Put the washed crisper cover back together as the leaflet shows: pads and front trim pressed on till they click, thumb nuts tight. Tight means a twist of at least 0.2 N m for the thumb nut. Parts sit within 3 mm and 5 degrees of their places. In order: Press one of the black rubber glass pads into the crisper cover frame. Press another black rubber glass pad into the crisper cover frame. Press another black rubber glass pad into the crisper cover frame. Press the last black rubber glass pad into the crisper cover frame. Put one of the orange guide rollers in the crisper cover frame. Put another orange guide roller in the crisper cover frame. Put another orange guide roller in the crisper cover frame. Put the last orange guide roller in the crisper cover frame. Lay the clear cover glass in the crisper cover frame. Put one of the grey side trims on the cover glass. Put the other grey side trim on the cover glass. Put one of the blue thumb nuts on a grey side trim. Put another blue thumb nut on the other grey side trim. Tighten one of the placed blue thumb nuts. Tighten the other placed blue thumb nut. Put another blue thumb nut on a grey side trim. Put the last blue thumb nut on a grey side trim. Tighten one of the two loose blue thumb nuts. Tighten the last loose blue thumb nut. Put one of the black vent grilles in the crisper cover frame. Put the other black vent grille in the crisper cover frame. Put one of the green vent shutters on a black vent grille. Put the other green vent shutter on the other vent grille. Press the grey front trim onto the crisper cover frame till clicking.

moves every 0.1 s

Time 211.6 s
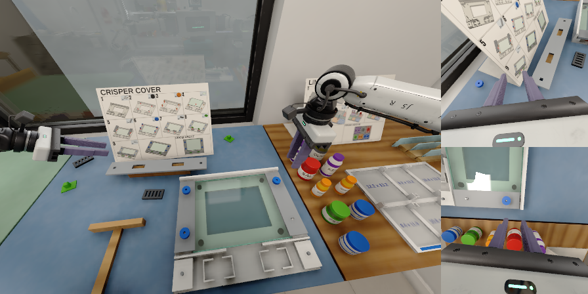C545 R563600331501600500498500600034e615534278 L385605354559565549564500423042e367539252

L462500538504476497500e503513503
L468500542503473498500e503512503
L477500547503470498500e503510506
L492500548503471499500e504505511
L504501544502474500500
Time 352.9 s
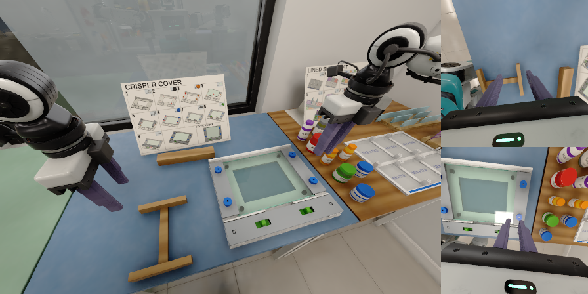C545 R577582326501600500598499520022e622520267 L437588295500600500476500597063e372517257

done
